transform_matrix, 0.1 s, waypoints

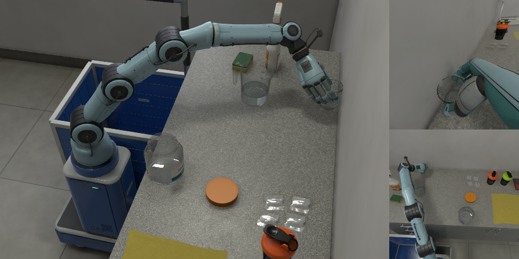R 11 908 984, -14 62 -77, 98 22 0, 71, tips 18 10 148, 25 99 149, 5 98 149, -14 93 145, -33 96 130. Camera 1440 775 2123, -69 -19 -70, -24 97 -3
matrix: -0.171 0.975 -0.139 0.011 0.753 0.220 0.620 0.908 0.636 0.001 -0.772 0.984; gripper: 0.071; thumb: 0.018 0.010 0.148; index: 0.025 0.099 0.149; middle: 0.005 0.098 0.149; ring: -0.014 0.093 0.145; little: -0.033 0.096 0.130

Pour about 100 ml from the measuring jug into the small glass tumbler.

matrix: -0.177 0.973 -0.145 0.017 0.751 0.229 0.620 0.905 0.636 0.001 -0.771 0.989; gripper: 0.057; thumb: 0.019 0.027 0.147; index: 0.025 0.090 0.148; middle: 0.005 0.091 0.148; ring: -0.014 0.094 0.145; little: -0.032 0.095 0.130
